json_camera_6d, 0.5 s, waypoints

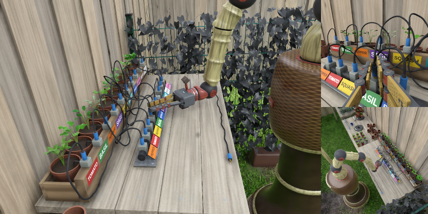R -30 3 1082, -90 30 -32, -42 -40 81, 12. Base. Camera 579, -7 -89 -45
{"arm": {"position": [-0.030, 0.003, 1.082], "rotation": [-0.114, -0.869, -0.482, -0.424, -0.396, 0.815], "gripper": 0.012}, "base": [0.000, 0.000, 0.000]}

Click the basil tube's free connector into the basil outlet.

{"arm": {"position": [-0.025, 0.019, 1.089], "rotation": [-0.151, -0.859, -0.490, -0.424, -0.391, 0.817], "gripper": 0.000}, "base": [0.000, 0.000, 0.000]}
